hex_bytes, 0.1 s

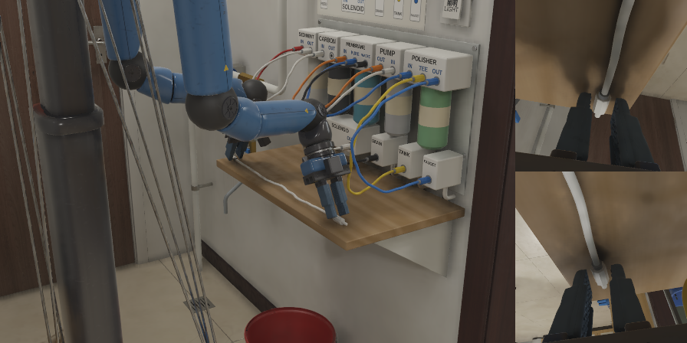R 166 565 1290, 25 87 -44, 87 0 49, 22. L -74 565 1708, -25 86 44, -86 0 -50, 22. Base. Camera 590, -1 34 94, 100 2 0

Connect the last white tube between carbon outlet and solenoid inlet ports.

80A802814800800800C4B80C801810800800800C48800800800
